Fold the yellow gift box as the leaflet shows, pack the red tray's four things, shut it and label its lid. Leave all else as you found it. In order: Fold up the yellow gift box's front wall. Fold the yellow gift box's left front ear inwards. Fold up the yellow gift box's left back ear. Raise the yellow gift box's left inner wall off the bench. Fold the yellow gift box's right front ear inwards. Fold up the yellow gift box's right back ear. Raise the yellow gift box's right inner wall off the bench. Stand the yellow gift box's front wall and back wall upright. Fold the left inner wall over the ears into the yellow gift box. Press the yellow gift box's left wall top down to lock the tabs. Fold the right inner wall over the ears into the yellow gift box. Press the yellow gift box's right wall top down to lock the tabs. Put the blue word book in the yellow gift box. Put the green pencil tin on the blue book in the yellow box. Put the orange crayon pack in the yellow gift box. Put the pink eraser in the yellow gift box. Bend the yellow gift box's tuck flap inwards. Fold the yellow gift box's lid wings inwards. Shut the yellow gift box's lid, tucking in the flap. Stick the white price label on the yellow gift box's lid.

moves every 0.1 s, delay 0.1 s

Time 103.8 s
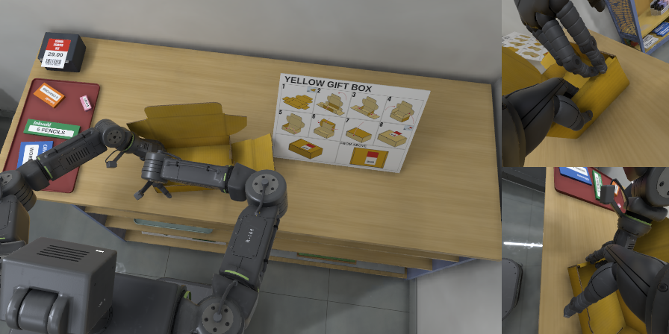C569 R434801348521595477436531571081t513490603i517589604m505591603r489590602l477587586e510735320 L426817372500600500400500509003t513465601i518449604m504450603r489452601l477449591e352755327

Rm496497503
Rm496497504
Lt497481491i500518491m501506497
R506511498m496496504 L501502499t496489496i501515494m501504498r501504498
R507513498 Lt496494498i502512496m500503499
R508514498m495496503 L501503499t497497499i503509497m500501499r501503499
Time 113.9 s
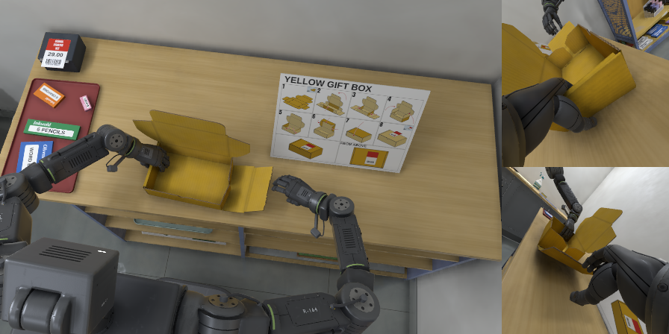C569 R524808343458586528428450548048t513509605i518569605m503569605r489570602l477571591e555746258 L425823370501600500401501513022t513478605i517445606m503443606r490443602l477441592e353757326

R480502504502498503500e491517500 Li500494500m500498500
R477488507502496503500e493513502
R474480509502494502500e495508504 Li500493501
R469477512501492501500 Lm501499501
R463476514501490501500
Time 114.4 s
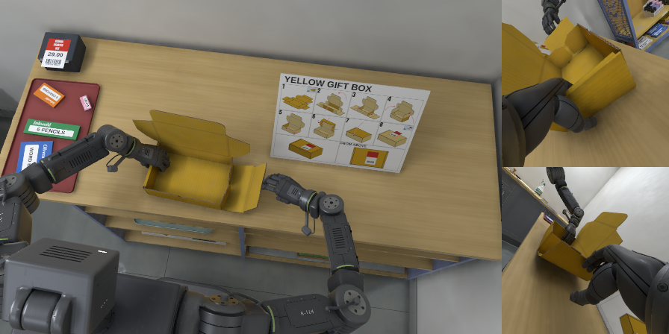C569 R515807345454584528428446544048t513509605i518569605m503569605r489570602l477571591e551753258 L425823370501600500401501513022t513478605i518444605m503443605r490443602l477441592e353757326

R458479516500488501500
R455483517500486500500m500501500
R454489517500486500500 Lm500500501
R455494517500486500500 Li501493501
R458500515500488500500e481509533
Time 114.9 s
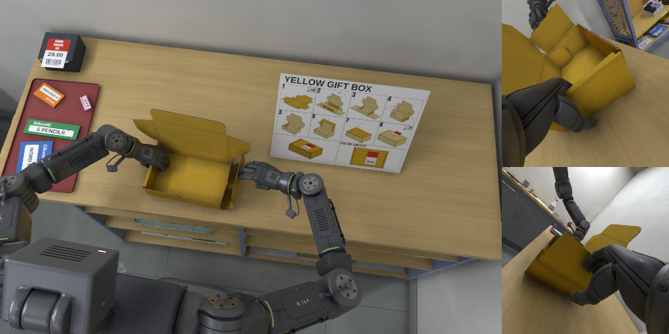C569 R497800353449584519421445529048t513509605i518569605m503570605r489570602l477571591e546756270 L425823370501600500401501513022t513478605i518444605m504443605r490443602l477441592e353757326

R461504514500490500500e481508530
R465509511i500501500 Li500493501
R469512509
R475514506i500501500 Lm499500501
R480516505i500503500
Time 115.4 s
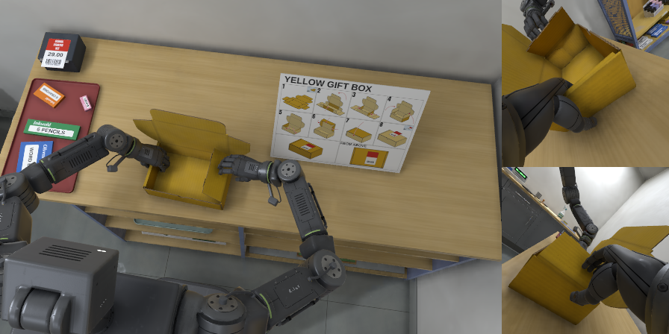C569 R484803357447584514419445522047t513509605i518568605m503570605r489570602l477571591e541759278 L425823370501600500401501513022t513478605i518443605m504443605r490443602l477441592e353757326

R486514503
Ri500502500 Li500494502m500500501
R496504500i500499500
Ri500499500
hold
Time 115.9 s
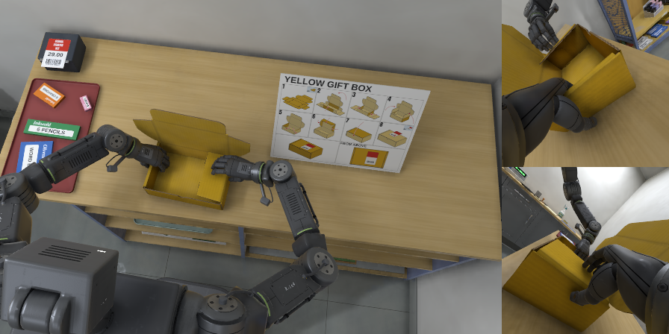C569 R480807358447584514419445522049t513509605i518570605m503570605r489570602l477571591e537762281 L425823370501600500401501513022t513478605i518443606m503443606r490443602l477441592e353757326

Lm500501501
R499502500500500498500m500500501
R497506501498500493500
R496510501497500488500 Lm500501500
R494512501495500484500
R494513501495500481500
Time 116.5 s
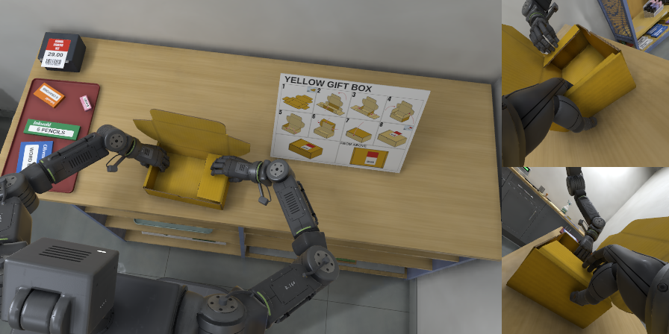C569 R479809358456589512414454523049t513509605i518570605m503570606r489570602l477571591e537760282 L425823370501600500401501513022t513478605i518443606m503443606r490443602l477441592e353757326

R494511501495499479500 Li501494500
R495510502495500478500e502482519
R495508501495500479500
R496507501495500482500 Li500495501
R498504500497500488500m500499500
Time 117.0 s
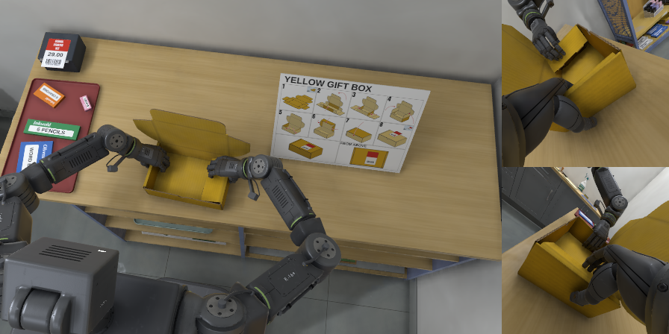C569 R478813358480598505405480525049t513509605i518570605m503570606r489570602l477571591e538755288 L425823370501600500401501513022t513478605i518442605m503443605r490443602l477441592e353757326

R499502500 Li500496501
hold
Rm501498500 Li500497501
hold
Rl500499500
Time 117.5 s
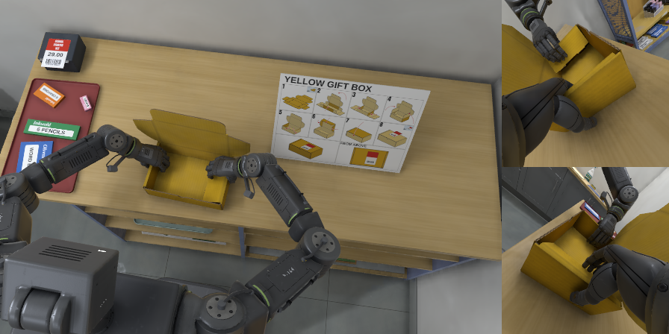C569 R478814358488599503404487526049t513509605i518570605m504570606r489570602l477571591e538753290 L425823370501600500401501513022t513478605i518442605m503443605r490443602l477441592e353757326

R500500500500500499500t500505500i500495500m500500499r500495500l500494500
R502501499499500498500 Li500497501
R503501499499501497500t500500499i500499500r500495500
R504501499499502497500t500507499i500497500m500498500 Li499498501m499500500
R504501499499503497500t500507499i500496499m500497500r500499500l500499500
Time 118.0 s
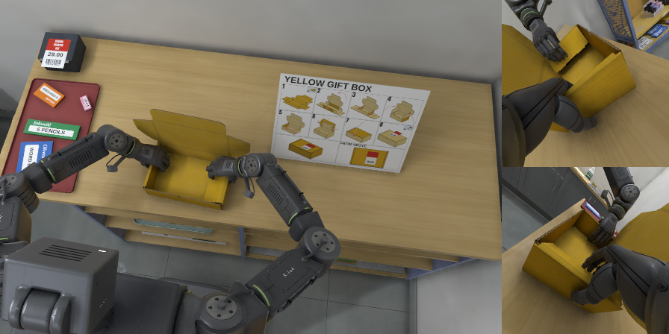C569 R479814358490599503404489526047t513510604i518568605m504570605r489566602l477566591e538753290 L425823370501600500401501513022t513478605i518442606m503443606r490443602l477441592e353757326

R505501499499503497500t500507500i500495500m500496500l500498500
R504501499499503497500t501505500i500494500m500495500r500498499l500497500
R504502499499503497500t501504500r500497499 Li500499500m501500500
R504502499499503497500t500504500i500494500m500495500l500497500
R505502499499503497500t500505499r500499500l500497500
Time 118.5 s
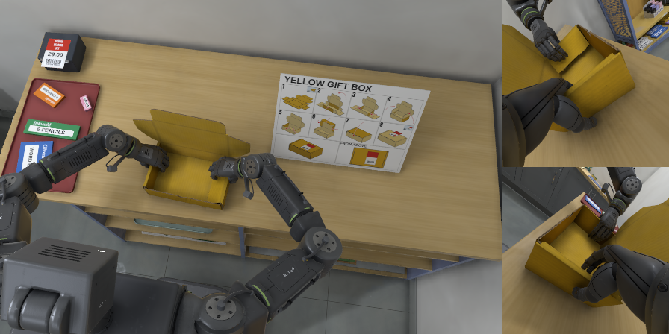C569 R480815358494600502405494530036t513517604i518565606m504566605r489565602l477563591e539752290 L425823370501600500401501513022t513478605i517442606m503443605r490443602l477441592e353757326

R505502499499503496500i500494499m500495499 Li500500501
R505502499499503496500t500504499m500495499l500497500 Li500501500
Ri499494499
R504501499499501497500t500502500
R503502498m500496499l500499500
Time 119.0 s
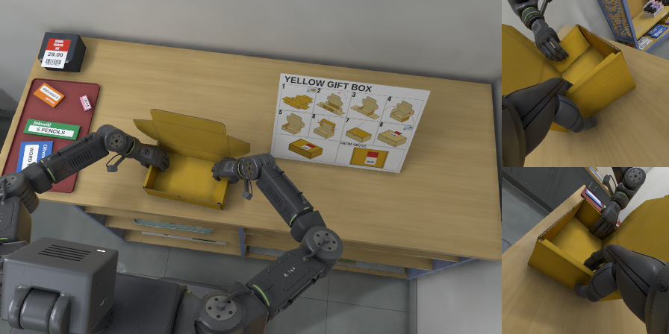C569 R482816358499600500406499534027t513523603i518561605m504563605r489564602l477559591e539751290 L425823370501600500401501513022t513478605i518442605m504444605r490443602l477441592e353757326

R503502498t500502500
Rt500502500i500496500m500496500 Li500501500
R501501499t500503500i500495500m500496500r500499500
Rt500504499i500494499m500496500 Lm500499500
R500500500t500506499i500493499m500495499 L500500499500500500500i500502500
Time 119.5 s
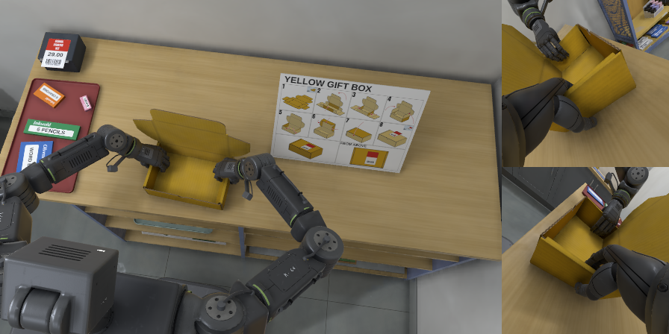C569 R482816357500600500406500534022t513526603i517559605m504561605r489564602l477559591e540751290 L425823370501600500401501513022t513478605i518442605m504444605r490443602l477441592e353757326

Rt500506498i500492498m500494499r500499500
R500499499t501507498i500492498r500499500
Rt501509498m500495499r500499500
Rt501510497i500493498m500495499r500498500 L499500499i499503500
R500500498t501511497i500492498m500494499l500499500 L498501499
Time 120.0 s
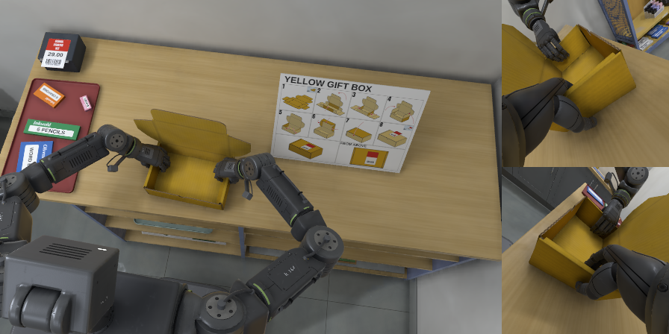C569 R483816357500600500406500534017t513528603i518556605m504558605r489562602l477559591e540751290 L426823370501600499401501513022t513478605i518443606m504443605r490443602l477441592e353757326

R500501498t501513496i500490498r500498500 L497503499
R500502498t501514495m500493498r500498500 L497505500501500501500
Rt501515495i499489497m500492498r500498500l500499500
Rt502516494i499488496m500491497r500498500
Rt502517493i499487496r500498500 L497505500500501502500i500504499
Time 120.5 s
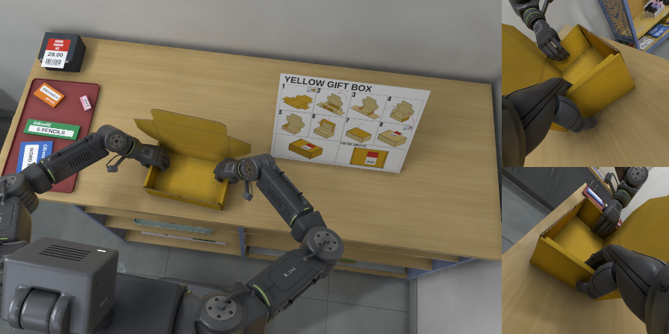C569 R482816357500600500406500534016t513528603i518556605m504558606r489560602l477558592e540751290 L426823370502600500401502513022t513478605i517442606m504443605r490443602l477441592e353757326

Rt503518493r500497500l500499500
Rt503520492i500487496m500491497 Li501504499
hold
Rt503521490i499485495r500497499l500499500 Li500505500
Rt503523490i499484495m500490497 L497504499t500502500i500504500m500499500r500498500l500498500
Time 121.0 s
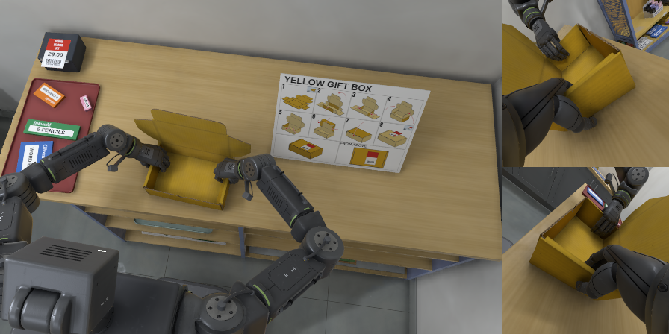C569 R482816357500600500406500533015t513529603i518555605m503557605r489559602l477557592e540751290 L426823370501600500401501514023t513478605i518442605m504443605r490443602l477441592e353757326

R500502499500498500500t503524489m500489497 L497493499t500508500i500497500m500493500r500492500l500493500
R500501499500494500500 L498479499t500513500i500490500m500488500r500489500l500488500
R500501499500490500500t504526487i499484494l500498500 L499463499t500517500i500482499m500484500r500487500l501487500
R500501499500489499500 L500453499t500518500i500480500m500483500r500484500l500484497
R500501498500488499500t503528486i499483494r501498500 L503450497499498502500t500518499i500484500m500482500r500482500l500485495
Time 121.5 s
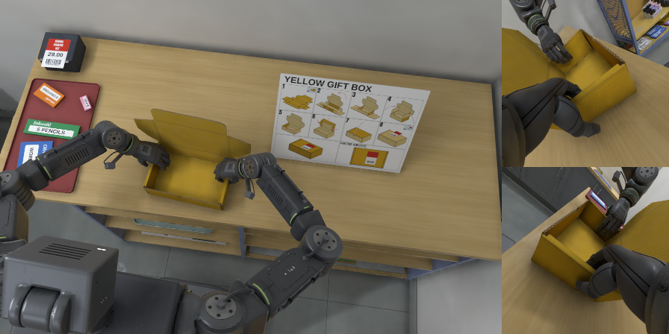C569 R483816357499600500403499525013t514529603i517554605m503555605r489557601l477556592e539751291 L425814370500600500401500514057t512495605i518425606m503426605r490428603l477425592e350753327

R500501498500488500500t503528485i500482493m501490496r501497500l500498500 L507451494497496503500t500515498i500488499m500484500r500484500l499488495
R500501499500488500500t503529484i501480493m501489496 L515461489494492507500i500492499
R499501499500488500500t503529484i501479492r500497499 L523473484491489510500t500505499i500494499r500494499l500496498e514485516
R499501499500491500500 L529484480489486513500l500498499
R499500499500494500500t500527484i497479491m500491497r500497500l500498500 L531488479488485514500
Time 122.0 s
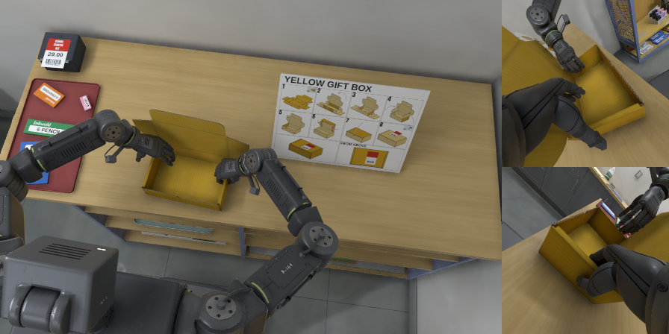C569 R483817357499600500401499511004t517535601i520551605m504550604r490553601l477554592e537752293 L430800367492599493400492505081t512510603i518411604m503410605r489411602l476413586e349748330

Rt500528483r500498500 L532490478488484515500
Rt500529482i497478490r500498500 L532490478488484515500e535491517
Rt501530481i499476489m501490496r500497500l500498500 L534491476489483515500e535483518
L536491475491482514500e537477519
L539493471495480512500e538478517
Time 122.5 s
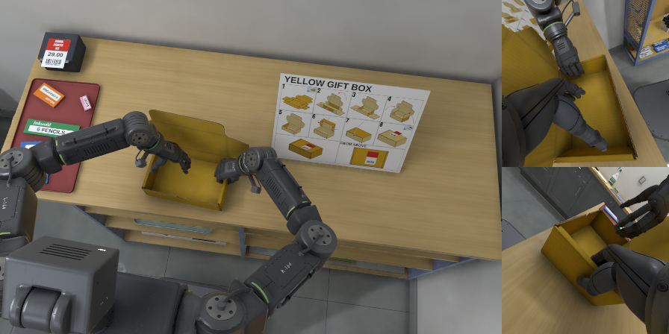C569 R483817357499600500400499507003t516535602i517551605m503550605r490549601l477551592e536752294 L444796356474592472406469484081t512511603i518412605m503410605r489410602l476412586e364742339

Rt500531480r500497499l500498500 L542494468499479511500
L544496465505478508500
L545497464510478506500e540486508
Rl500498500 L545498464513479504500e542486506
L543499465514481503500e546482505
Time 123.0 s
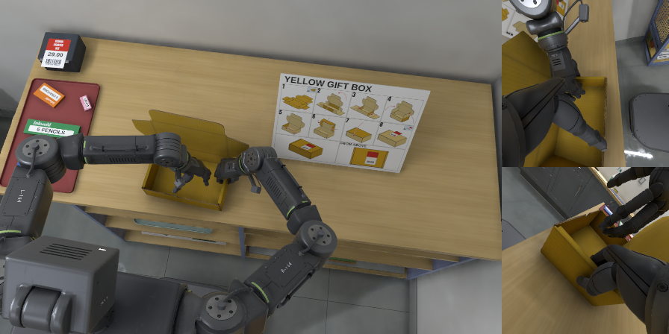C569 R483817357499600500400499507003t516535602i518551605m503550605r490549601l477549592e536752294 L462794343472591469420460455081t512511603i518412605m503410605r489410602l476412586e380735343

L536504470513484502500e543485502
Rt499530480l500498500 L527509477510488501500e537491499
L516510486506492500500
L507507493503496500500
Rl501498499
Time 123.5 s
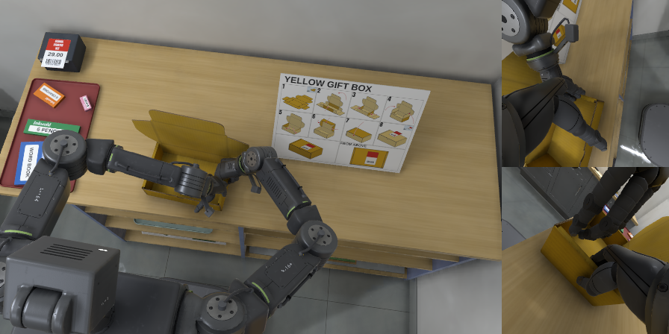C569 R483817357499600500400499507003t515535602i518551605m503550605r490549601l477547592e536752294 L472797334474594477429465438081t512511603i518412605m503410605r489410602l476412586e393732343

hold
hold
L496504499
L493508498
Rt498530480r500497499l500499500 L492511498
L494512499
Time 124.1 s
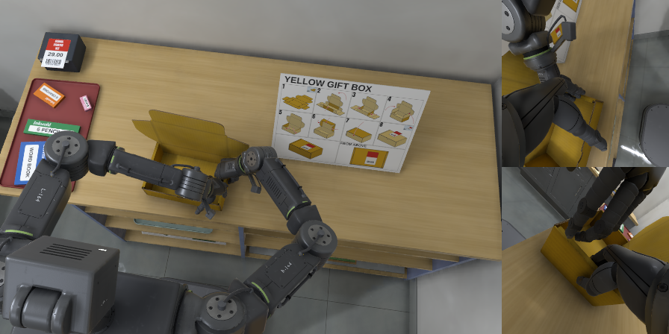C569 R483817357499600500400499507003t515535602i518551605m503550605r490548601l477546591e536752294 L472798334474594477430466438081t512511603i518412605m503410605r489410602l476412586e393733343

L496513500
L496513500
L496513499
Rt498530481i499475488m501489495r501496499l502498499
Lm499496502
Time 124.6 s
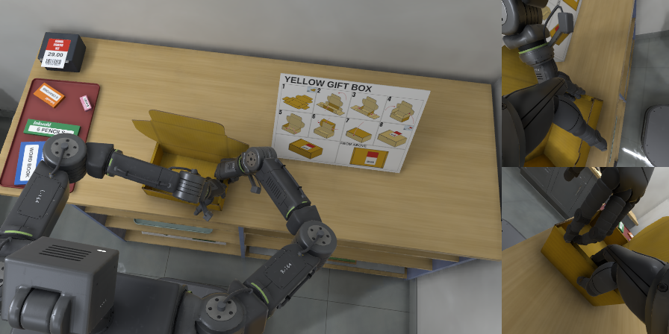C569 R483817357499600500400499507003t515535602i517551605m503550605r490549601l476546592e536752294 L471801334476595479429469437081t512511603i518412605m504413604r489410602l476412586e392735342

hold
L496509498m499494502
hold
Rt495524487i500480491m500492496l501499500 L496510498m498493502
R500501500t492517491i500484493m500494497r500497499l501500500 L495511498m498492502
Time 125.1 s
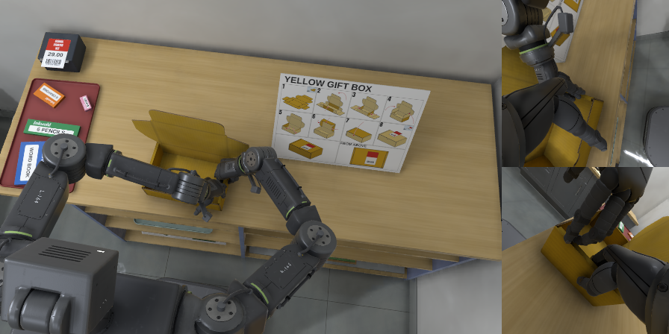C569 R483817357499600500400499507003t515535602i517551605m504550605r490548601l477546591e536752294 L471801335477595480429470437081t512511603i518412605m504414604r489410602l476412586e392735342

R500502500t492513494i501486495m500495498r500498499 L495512498
R500503501t494510496i503488496m501496498 L495513499m498491502
Rt494508497i501489496r500498499 L495514499m498491502
Rt495507498i500490497m500497499r500499499l499500500 Lm498490502
R501502500t496506497i500491497m500498499r500499500 Lm498489501
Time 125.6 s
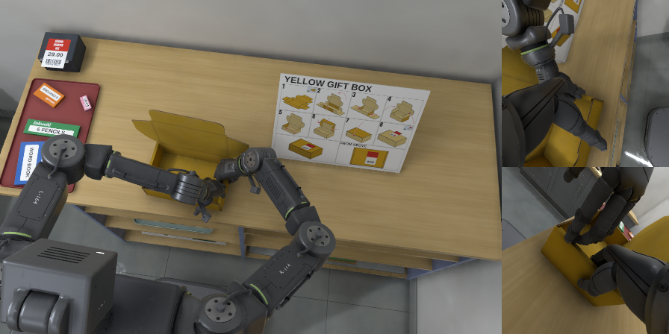C569 R482817357499600500400499508005t512533603i517551605m504550605r490548601l477547592e535752294 L471801335478596481428471437081t512511603i518412605m504414606r489410602l476412586e391735342

Rt497506497 Lm497488500
Rr501500500
Rt497505498i500492497r500499500l501499500 Lm497487499
Rt498508498i500491497 L496511499
Rt500515494i499487496m500496499r500499499 L496499499m496486499
Rt500516493i499487495r500498499 L494485500
Rt500516493i499486495l500499500 L481476504498497503500m496487498e485481506
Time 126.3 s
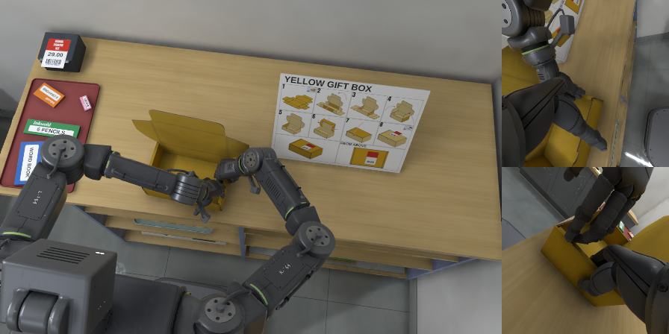C569 R483817357499600500400499508005t512533603i517551606m504550605r490548601l477546592e535752294 L470801334477595480428470437081t512511603i518412605m504410607r489410602l476412586e390734343

R500501499500500499500m500495498r500499499 L467471509501496499500m498496498e468466509
L449476512505495496500m502506500e448467507
R497501499 L437485515507494494500m503509501e435478500
R489501504500499500500 L431492517508493493500m502508501e426489492
R479501509500497500500 L430495518508493493500m501505500e421493485
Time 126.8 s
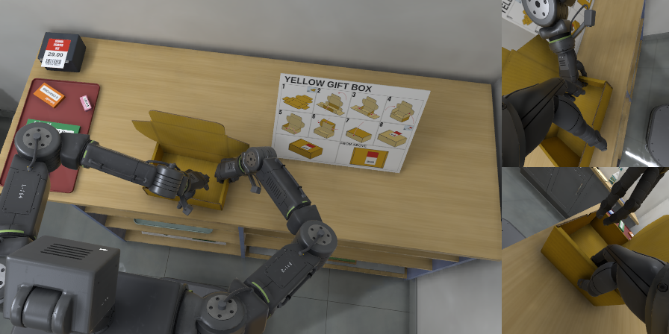C569 R483817357500600500400500508005t512533603i516551605m504550605r490549601l477546592e536752294 L457793338481597482431474432081t512511603i518412605m502405605r489410602l476412586e377725345

R470500513500496500500 L430497518508493493500e420501476
R465500515500496500500t501517493m500497499r500500501 L429497519508493493500
R464500516500496500500 L429497518508494493500
R464500516500496500500 L429497517509494494500
R465499516500496500500 L429498514508496494500
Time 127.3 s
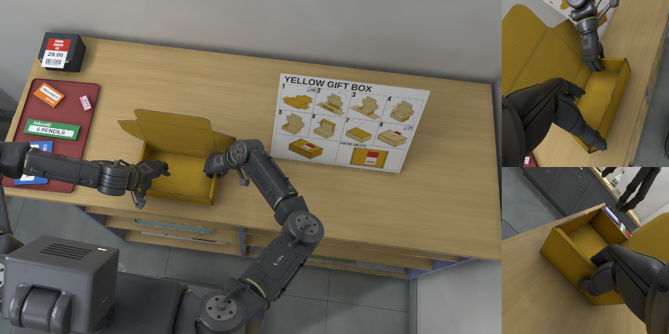C569 R473817362500600500400500503005t512533603i516550605m504549605r490549601l477546592e528753301 L429791347493599492436490424081t512510603i518412605m503411605r489410602l476412586e344725335

R466499516500496500500t502517493r500498499l499499500 L429499512507498495500
R468499515501496500500 L429500508506502495500
R471499513501496500500 L428501505506505496500
R480499508 L428503500505508497500
Rr500499500 L428504497504511498500
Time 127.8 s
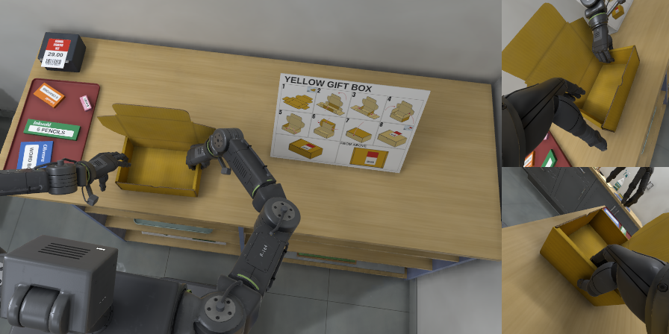C569 R459817369500600500400500497005t512533603i516550605m504549605r490548601l476546592e515754309 L401791352501600502437502423081t512510603i518412605m503410605r489410602l476412586e318722311

L429505492502514499500
L431505490502517499500
L432506487502520500500
R501499499 L432506485502522501500e492497456
Re499497503 L432506483501523501500e494501463
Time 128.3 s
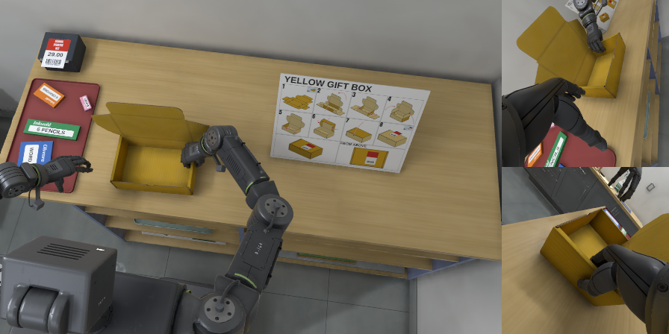C569 R456817370500600500400500496005t512533603i516550605m504550605r490548602l476546592e512754310 L369794350504600505421506439081t512510603i518412605m503410605r489410602l476412586e306717282

Rt502518492l501500499 L433506482501525501500e497504471
L436505482500525501500e499506481
L439506482500524501500
L448505484500521501500
L459504487500517501500
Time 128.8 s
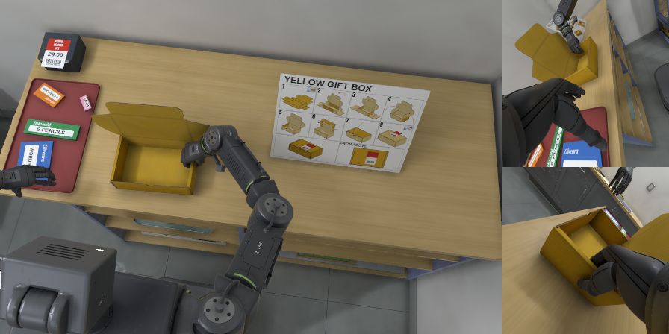C569 R456817370500600500400500496005t512533603i516550605m504550605r490548602l477546591e512753311 L341796343504600505406505467081t512511603i518412605m503410605r489410602l476412586e305719272

L475502491
L489500495499506501500
hold
hold
hold
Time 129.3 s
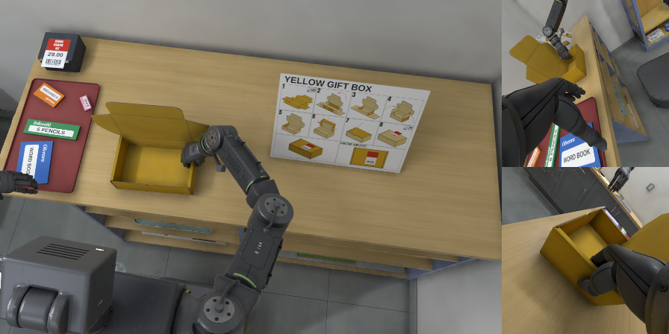C569 R456817370500600500400500496005t512533603i516550605m504550605r490548602l477546591e512753311 L333797341504600504402505479081t512511603i518412605m503410605r489410602l476412586e305719272

hold
hold
R502499499
R503499498 L502500499
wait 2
L502499498
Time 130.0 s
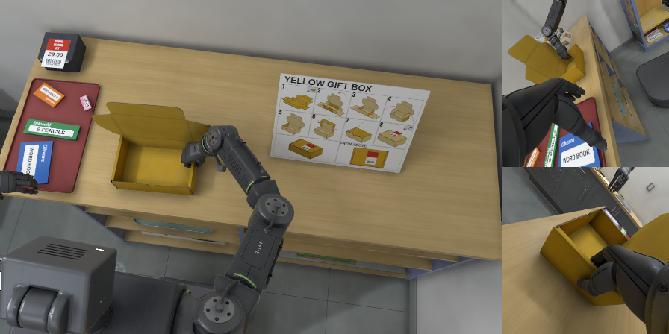C569 R457817370500600500400500496005t512533603i516550605m504550605r490548602l477546591e513753311 L333797341504600504402504479081t512511603i518412605m503410605r489410602l476412586e305719273

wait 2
Rt503515494i500490496m500497499
Rt501506498i500496499m500499500r500499500
Rt500499500i500501500m500501500r500501500l500501500
Ri500501500m500501500l500502500
Rt500498500i500502500m500502500r500502500l500503500
Rt500498500i500502500m500503500r500503500l500503500
Rt500495500i500505500m500505500r500506500l500506500
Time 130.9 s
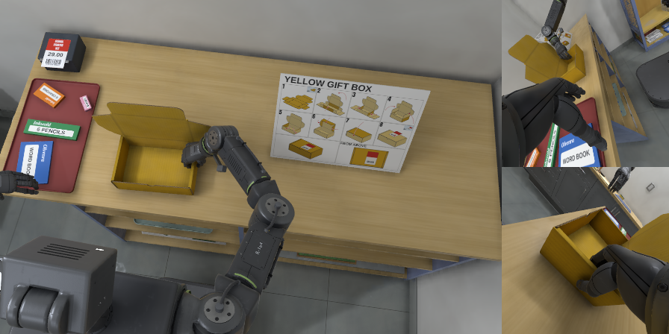C569 R457817370500600500400500496010t512530603i516553606m503552606r489550602l477549591e513753310 L333797341504600504402504479081t512511603i518412605m503410605r489410602l476412586e305719272

Rt500488501i500509500m500510500r500510500l498513501
Rt500483501i501514500m500514500r500515500l499515501
Ri501510500
Rt500491500r500508500l501509499
hold
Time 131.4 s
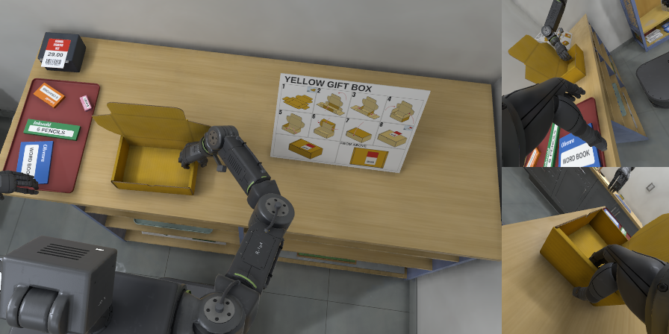C569 R457817370500600500400500496039t512515604i517566606m503566606r489565602l476564592e513753310 L333797341504600504402504479081t512511603i518412605m503410605r489410602l476412586e305719272

hold
hold
hold
R501496499
R501490499
R501481499500503500500
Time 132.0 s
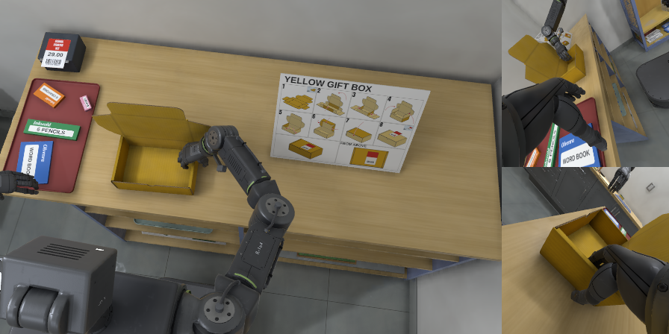C569 R457817370500600500400500496044t512511604i517567606m503568606r489568602l477569591e513753310 L333797341504600504402504479081t512511603i518412605m503410605r489410602l476412586e305719272

R501472498500506500500
R503461496500511500500
R508454492500516501500
R520458481501520502500e548483479
R534469469501521503500e557486465
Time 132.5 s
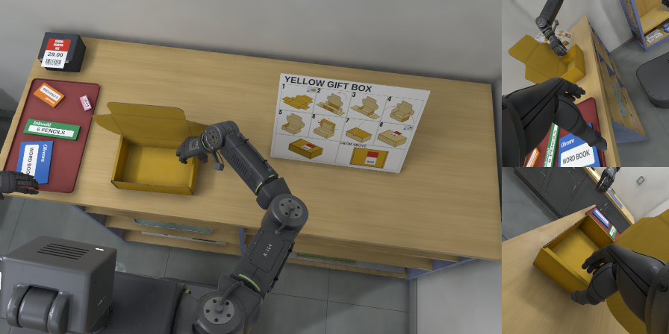C569 R458803369500600500400500509044t512511604i517567606m503568606r489568602l477569591e520749309 L333798341504600504402504479081t512511603i518412605m503410605r489410602l476412586e305719272

R546482459502521504500e562489451
R552490454502520505500e559490442
R554493452502519505500
R554495451502519505500
R553495451502519505500
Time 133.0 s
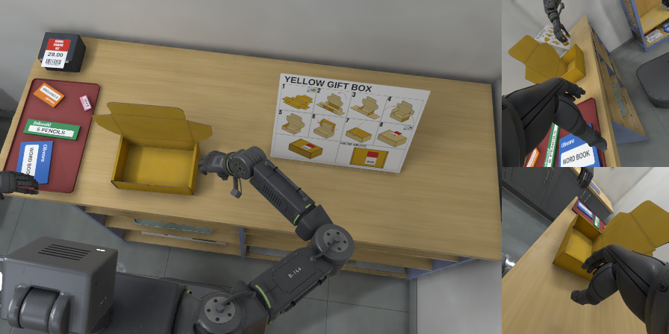C569 R476796353495600505407494537044t512511604i517567606m503568606r489568602l476569591e544743290 L333797341504600504402504479081t512511603i518412605m503410605r489410602l476412586e305719272

R554496451502519504500
R554495451502519504500
R554495451502519504500
R553496452502519505500
R553496452502519505500
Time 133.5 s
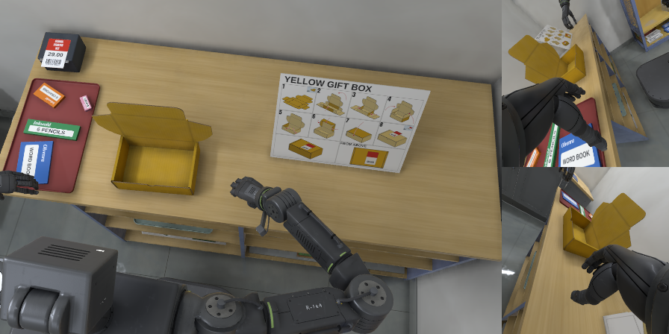C569 R498794334491599510422486560044t512511604i517567606m503568606r489568602l476569591e559733261 L333797341504600504402504479081t512511603i518412605m503410605r489410602l476412586e305719273

R552495453502519504500
R550495455502518504500
R543496461501516503500
R535497469501513502500
R524498480501509501500
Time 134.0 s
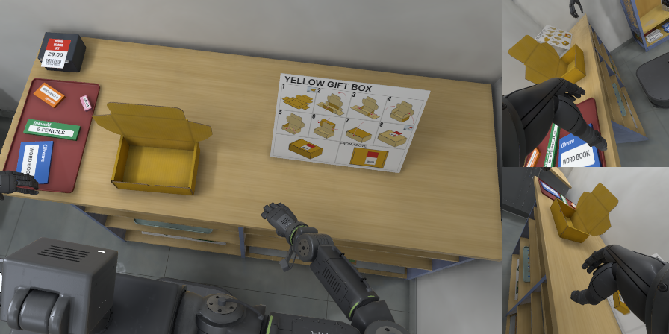C569 R517792316488598516440480577044t512511604i517567606m503568606r489568602l476569591e561713237 L333797341504600504402504479081t512511603i518412605m503410605r489410602l476412586e305719273

hold
R505500496
hold
hold
hold
hold
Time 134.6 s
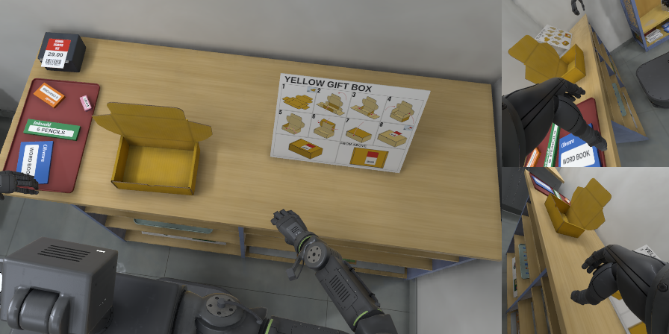C569 R522792312489598517445479581044t512511604i517567606m503568606r489568602l476569591e560709232 L333797341504600504402504479081t512511603i518412605m503410605r489410602l476412586e305719273

hold
R499500499
hold
hold
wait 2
B500507493
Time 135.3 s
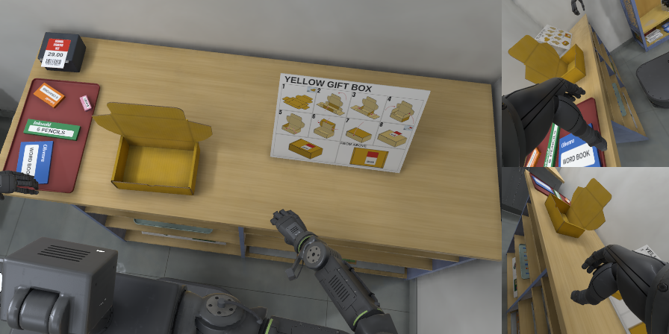C569 R521792312489598517445479581044t512511604i517567606m503568606r489568602l476569591e560709232 L333797341504600504402504479081t512511603i518412605m503410605r489410602l476412586e305719273

B501521479
B502536464
B503547453
B503553448
B503552448
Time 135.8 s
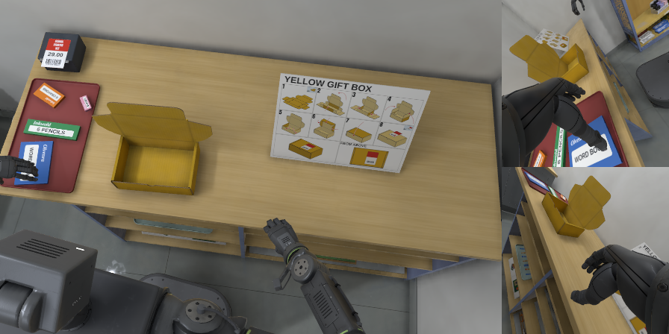C569 R512792305491598519455479587044t512511604i517567606m503568606r489568602l476569591e540709220 L329797357504600504400504492081t512511603i518412605m503410605r489410602l476412586e292719294

B502545455
B502533467
R506501498500499501500 L505497498 B501517482
hold
R505501497
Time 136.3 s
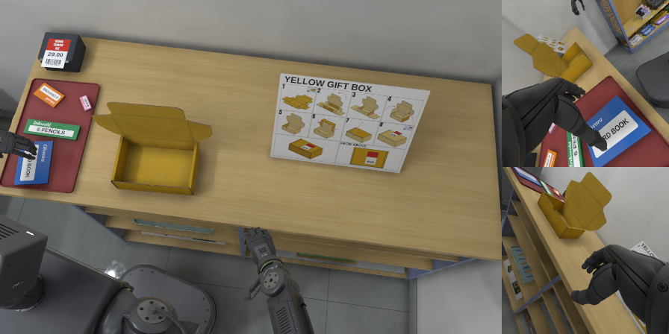C569 R503792301493598519464480591044t512511604i517567606m503568606r489568602l476569591e523709213 L326798371505600503400505502081t512511603i518412605m503410605r489410602l476412586e284719310

hold
hold
hold
hold
hold
